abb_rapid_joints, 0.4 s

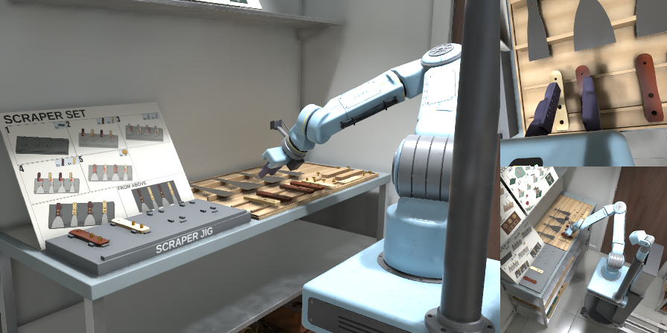R joints 78 64 76 127 67 -45 87, 552 -177 84, 71 1 -71, 0 -100 -1, 32. Torso joints 522. Base. Camera -248 843 363, 64 -74 -20, -76 -65 0
MoveAbsJ [77.9,64.1,76.2,127.1,66.6,-45.0,87.2], vmax, fine, tool0;
g_MoveTo 31.6;
Set_torso [522.4];
Set_base [0.0,0.0,0.0];

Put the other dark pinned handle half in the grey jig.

MoveAbsJ [85.3,61.6,70.4,118.2,74.0,-27.6,63.2], vmax, fine, tool0;
